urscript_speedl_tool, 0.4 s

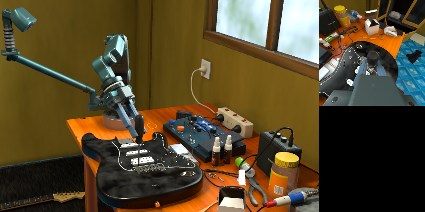R -47 475 1089, 51 74 -44, -66 0 -75, 26. Camera 1359, 1 34 94, 100 -3 0

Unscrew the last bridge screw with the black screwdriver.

speedl(in_tool([-0.001, -0.003, -0.001, -0.60, -0.01, 0.65]), a=5)
rq_move(255)
